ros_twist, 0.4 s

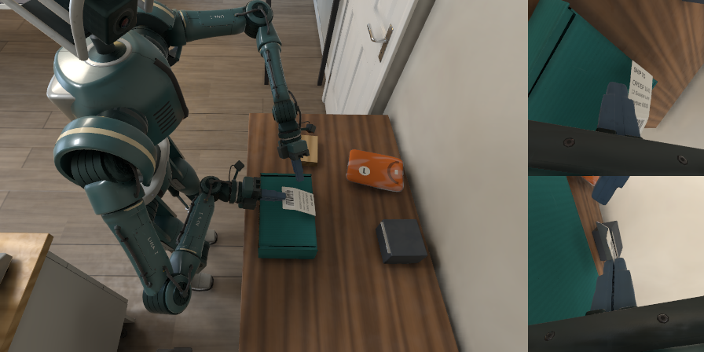R 418 -127 158, 98 0 -19, 19 1 98, 0. L 479 -50 149, 26 -59 -76, 34 -68 65, 0. Base. Camera 355 -583 959, 1 55 -83, 100 0 1

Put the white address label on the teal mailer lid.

right_twist: {linear: {x: -0.034, y: 0.010, z: -0.002}, angular: {x: 0.01, y: -0.04, z: -0.03}}
right_gripper: {position: 0.000}
left_twist: {linear: {x: 0.000, y: 0.000, z: 0.000}, angular: {x: 0.00, y: 0.00, z: 0.00}}
left_gripper: {position: 0.000}
cmd_vel: {linear: {x: 0.000, y: 0.000}, angular: {z: 0.000}}
